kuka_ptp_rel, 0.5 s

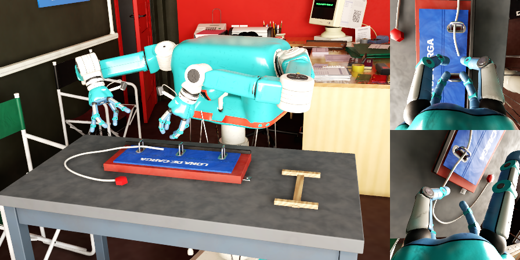R joints 60 62 -39 106 96 -81 50, 480 -203 114, 13 47 -88, 99 3 16, 30, tips 0 -22 123, 95 0 110, 0 22 123, -91 0 113. L joints 81 42 -63 113 -99 68 -29, 424 6 102, 16 -47 -87, -48 -81 35, 32, tips 0 23 123, 22 0 122, 0 -22 122, -22 0 122. Torso joints 384. Base. Camera 1443 813 578, -77 -54 -34, -56 83 -4

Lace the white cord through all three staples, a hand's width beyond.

R: PTP_REL {A1 -16.89, A2 11.36, A3 16.28, A4 -4.56, A5 12.73, A6 12.47, A7 -21.06}
R: GRIP(30.1)
L: PTP_REL {A1 13.63, A2 -24.65, A3 -8.59, A4 -35.29, A5 10.85, A6 19.03, A7 -10.32}
L: GRIP(36.0)
